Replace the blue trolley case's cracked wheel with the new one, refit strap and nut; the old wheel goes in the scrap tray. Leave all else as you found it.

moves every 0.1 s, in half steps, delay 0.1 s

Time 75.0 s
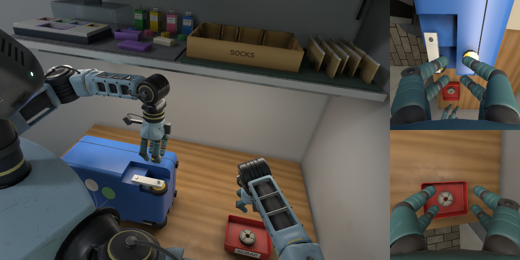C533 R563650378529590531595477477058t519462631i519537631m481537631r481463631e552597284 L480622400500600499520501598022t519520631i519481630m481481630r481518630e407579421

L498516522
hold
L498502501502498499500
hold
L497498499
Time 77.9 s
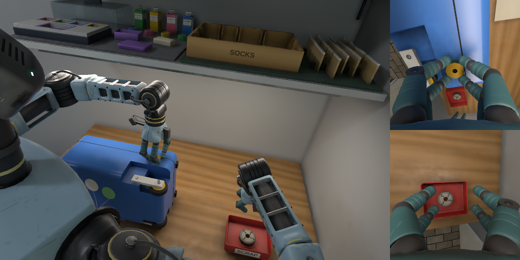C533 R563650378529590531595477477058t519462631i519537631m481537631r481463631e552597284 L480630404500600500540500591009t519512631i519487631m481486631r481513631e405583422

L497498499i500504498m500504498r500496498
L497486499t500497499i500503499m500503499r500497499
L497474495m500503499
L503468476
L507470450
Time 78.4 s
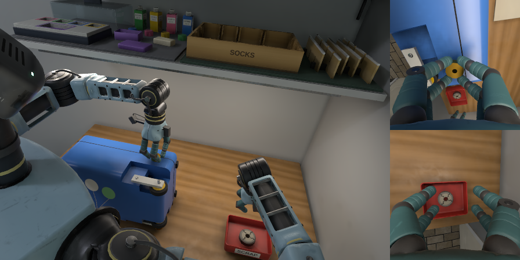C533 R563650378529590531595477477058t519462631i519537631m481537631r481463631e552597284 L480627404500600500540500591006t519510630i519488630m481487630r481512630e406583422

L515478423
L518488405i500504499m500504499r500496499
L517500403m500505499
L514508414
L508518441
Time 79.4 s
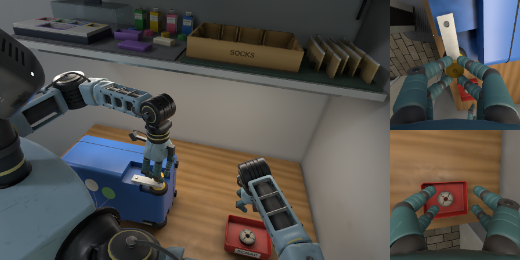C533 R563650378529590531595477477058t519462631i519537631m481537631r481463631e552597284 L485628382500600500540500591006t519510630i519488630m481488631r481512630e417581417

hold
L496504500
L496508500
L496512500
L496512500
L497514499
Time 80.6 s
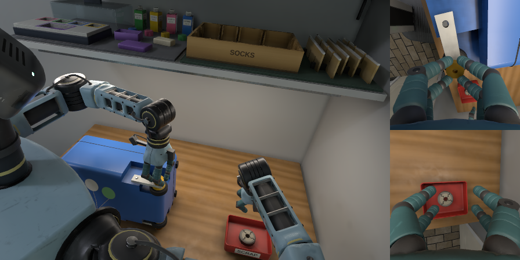C533 R563650378529590531595477477058t519462631i519537631m481537631r481463631e552597284 L485632382500600500540500591005t519510630i519489630m481488630r481512630e417583417

L496500500500588500500
L496500500500622500500
L496500500500632500500
L496500500500634500500
L496500500502634499500
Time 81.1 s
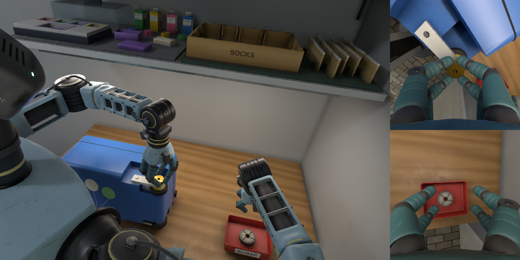C533 R563650378529590531595477477058t519462631i519537631m481537631r481463631e552597284 L485632382500600500583500555005t519510630i519489630m481489630r481512631e417584417

L497500499502634499500
L496500497500634500500
L495500498500634500500
L495500498500634500500t499498500i500502499m500502499r500495498
L495500498500636500500
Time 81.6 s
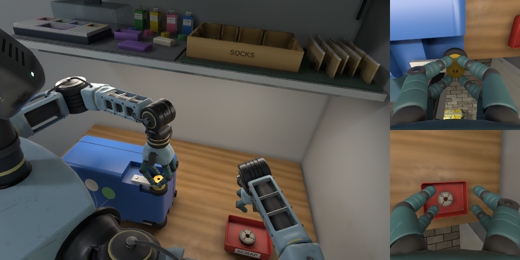C533 R563650378529590531595477477058t519462631i519537631m481537631r481463631e552597284 L485632382500600500589500454005t519510630i519489630m481489630r481512631e417586417

L495500498500636500500
L495500498500634500500t499499499i500502499m500501499r500497498
L495500498500634500500t499500500i500501500m501500500r500498499
L495498498500634500500m500499500r500499500
L495498498500634500500t500498499i500503499m500502499r500496498
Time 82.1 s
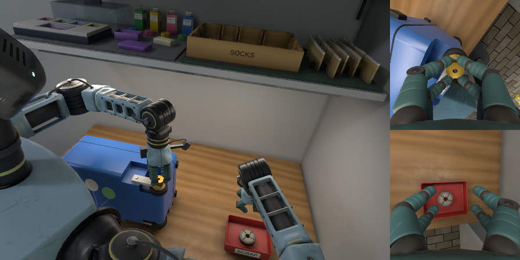C533 R563650378529590531595477477058t519462631i519537631m481537631r481463631e552597284 L485632382500600500512500401006t519511631i519488630m481489630r481512630e417587417

L496500500500634500500t500497499i500504498m500503499r500495498
L496500500500634500500
L496500500500634500500i500505498
L496500500500634500500
L496500500500634500500
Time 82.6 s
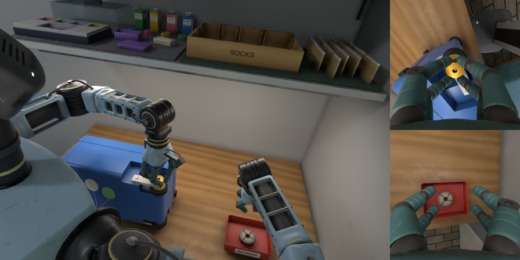C533 R563650378529590531595477477058t519462631i519537631m481537631r481463631e552597284 L485632382500600500425500434006t519510631i519487630m481489630r481511630e417588417

L496498500500634500500
L496498500500634500500
L496500500500628500500t500499499i500504499r500497499
L496500500500592500500t500499500i500501500m500501500r500499500
L497500499500550500500t500501500i500499500m500499500r500501500
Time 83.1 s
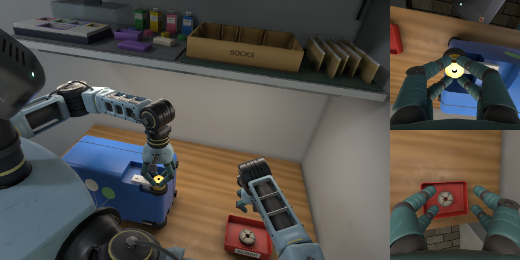C533 R563650378529590531595477477058t519462631i519537631m481537631r481463631e552597284 L485632382500600500401500515006t519510630i519487630m481489630r481511630e417589417

Lt500504500i500497500m500497500r500503500
Lt500506500i500495500m500495500r500505500
Lt500508500i500494500m500493500r500508500
Lr500504500
Li500499501m500497501r500502501
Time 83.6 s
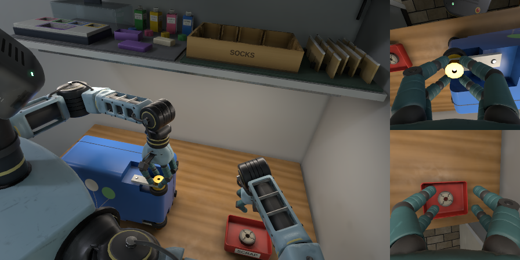C533 R563650378529590531595477477058t519462631i519537631m481537631r481463631e552597284 L485632382500600500407500536020t519517631i519481631m481483630r481518630e417589417

hold
Li500501500
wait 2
L496498500500454500500t499500501
L496498500500408500500r500501500
L497498499500370500500
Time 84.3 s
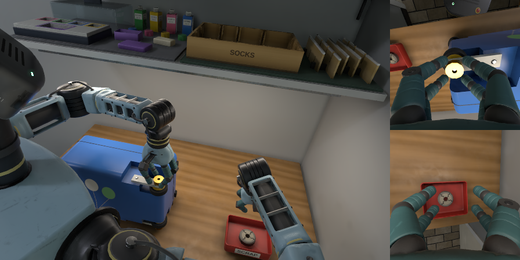C533 R563650378529590531595477477058t519462631i519537631m481537631r481463631e552597284 L485632382500600500403500525022t519519631i519481631m481481631r481519631e417589417

L497500499500358500500
L497500499500356500500
L497500499500356500500
L497498499500356500500
L496498497500356500500
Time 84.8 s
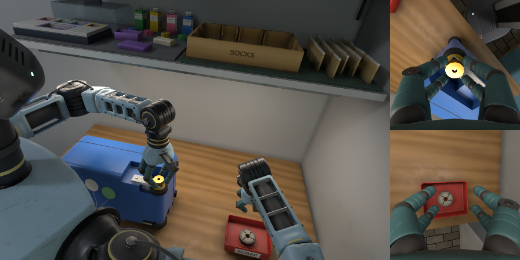C533 R563650378529590531595477477058t519462631i519537631m481537631r481463631e552597284 L485632382500600500428500431022t518519632i519481631m481481631r481519631e417588417

L496498497500356500500
L496498497500356500500
L497498499502356499500
L497498499502356499500
L497500499500356500500
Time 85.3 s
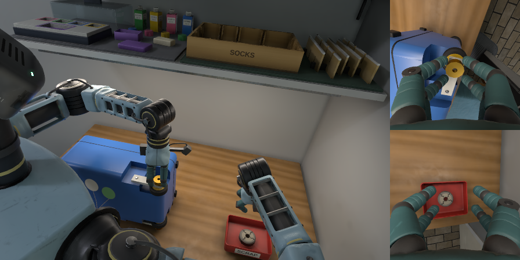C533 R563650378529590531595477477058t519462631i519537631m481537631r481463631e552597284 L485632382500600500524500403022t518519632i519481631m481481631r481519631e417586417

L497500499500356500500
L497500499500354500500
L497498499500354500500
L497498499500356500500
L497498499500356500500
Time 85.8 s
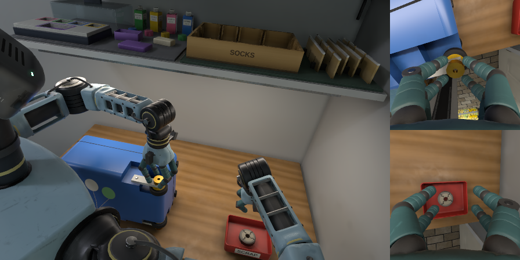C533 R563650378529590531595477477058t519462631i519537631m481537631r481463631e552597284 L485632382500600500596500472022t518519632i519481631m481481631r481519631e417585417

L497500499500356500500
L497500499500356500500
L496500500500356500500
L496498500500356500500
L497498499500356500500
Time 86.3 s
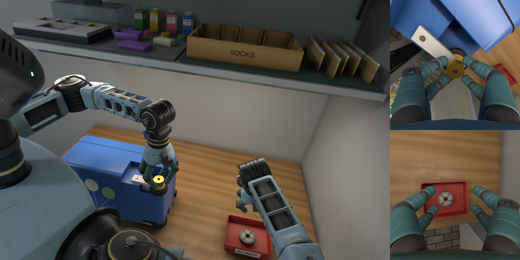C533 R563650378529590531595477477058t519462631i519537631m481537631r481463631e552597284 L485632382500600500573500569022t518519632i519481631m481481631r481519631e417583417

L497498499500356500500
L497498499500356500500
L497500499500356500500
L497500499500356500500
L497500499500362500500
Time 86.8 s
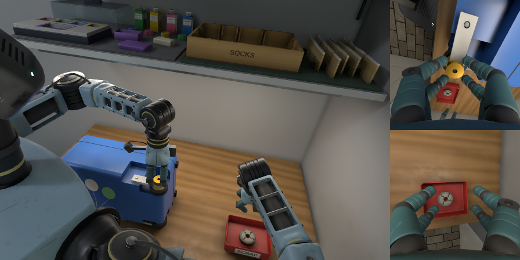C533 R563650378529590531595477477058t519462631i519537631m481537631r481463631e552597284 L485632382500600500477500597022t518519632i519481631m481481631r481519631e417581417

L497498499500402500500
L497498499500446500500
hold
Lt500494500i500505500m500506500r500495500
hold
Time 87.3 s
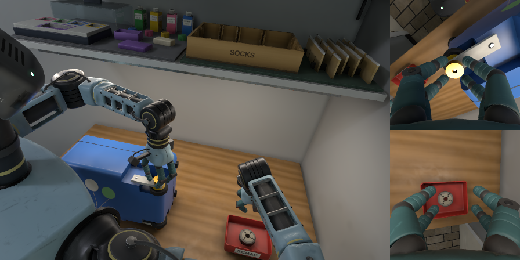C533 R563650378529590531595477477058t519462631i519537631m481537631r481463631e552597284 L485632382500600500430500571021t518519632i519481631m481481631r481519631e417580417

Lt500494500i500505500m500506500r500495500
Lt500498499i500501499m500502499r500498499
Lt500496498i500505498m500507497r500494498
Lt500493497i500510496m500511495r500490496
L497498499499508498500m500511495
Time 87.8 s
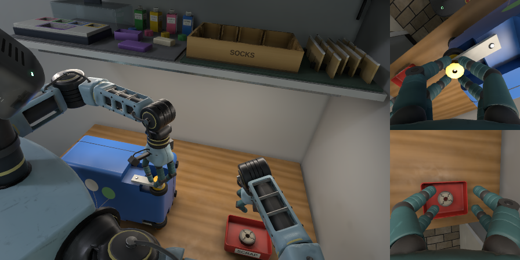C533 R563650378529590531595477477058t519462631i519537631m481537631r481463631e552597284 L485632382500600500430500572008t518512631i519488630m481486631r481512630e417580417

L496498497499546498500t500493497i500508497m500511496r500492497
L495498498500592500500m500511496
L496498500502626499500
L496498500502640499500i500507497m500511495r500491496
L497498499500644500500
